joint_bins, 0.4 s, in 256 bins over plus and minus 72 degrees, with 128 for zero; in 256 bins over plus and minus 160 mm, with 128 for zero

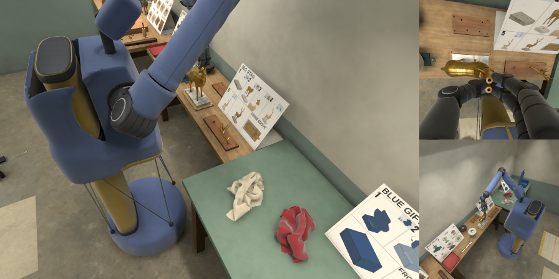R joints 135 -5 -103 109 -66 38 -70, 506 225 1069, 2 -12 -99, 8 -99 12, 3, tips 0 -13 176, 15 12 178, -15 12 178. Torso joints 580. Base. Camera 59 -950 1773, 27 63 -72, 93 -37 2

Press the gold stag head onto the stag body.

127 128 128 130 129 126 130 0 128 128 128 128 128 128 128 128 128 128 128 128 128
